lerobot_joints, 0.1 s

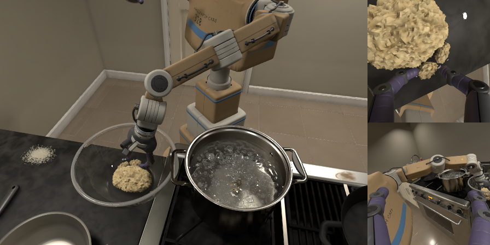R joints 66 54 -32 130 -37 29 -151, 289 -70 425, -6 100 -7, 95 4 -32, 126, tips 0 -74 146, 0 74 147. L joints 94 17 -128 32 -49 37 -117, 605 310 51, 25 -21 -95, 48 -82 31, 33, tips 0 25 146, 0 -24 147. Torso joints 548. Camera 734 814 680, -39 -62 -68, -84 54 -1
{"right_j1.pos": 66.3, "right_j2.pos": 54.0, "right_j3.pos": -32.3, "right_j4.pos": 130.1, "right_j5.pos": -36.7, "right_j6.pos": 29.0, "right_j7.pos": -151.0, "right_grip.pos": 100, "right_thumb_x.pos": 0.0, "right_thumb_y.pos": -74.4, "right_thumb_z.pos": 146.1, "right_index_x.pos": 0.0, "right_index_y.pos": 73.6, "right_index_z.pos": 146.7, "left_j1.pos": 94.0, "left_j2.pos": 16.8, "left_j3.pos": -127.7, "left_j4.pos": 31.7, "left_j5.pos": -48.8, "left_j6.pos": 37.3, "left_j7.pos": -116.7, "left_grip.pos": 26, "left_thumb_x.pos": 0.0, "left_thumb_y.pos": 25.3, "left_thumb_z.pos": 145.7, "left_index_x.pos": 0.0, "left_index_y.pos": -24.3, "left_index_z.pos": 146.7, "t1.pos": 548.4}

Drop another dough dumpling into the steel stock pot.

{"right_j1.pos": 66.3, "right_j2.pos": 54.0, "right_j3.pos": -32.3, "right_j4.pos": 130.1, "right_j5.pos": -36.7, "right_j6.pos": 29.0, "right_j7.pos": -151.0, "right_grip.pos": 100, "right_thumb_x.pos": 0.0, "right_thumb_y.pos": -74.4, "right_thumb_z.pos": 146.1, "right_index_x.pos": 0.0, "right_index_y.pos": 73.6, "right_index_z.pos": 146.8, "left_j1.pos": 93.9, "left_j2.pos": 16.9, "left_j3.pos": -127.7, "left_j4.pos": 31.7, "left_j5.pos": -48.8, "left_j6.pos": 37.3, "left_j7.pos": -116.7, "left_grip.pos": 27, "left_thumb_x.pos": 0.0, "left_thumb_y.pos": 25.3, "left_thumb_z.pos": 145.8, "left_index_x.pos": 0.0, "left_index_y.pos": -24.8, "left_index_z.pos": 146.4, "t1.pos": 548.4}
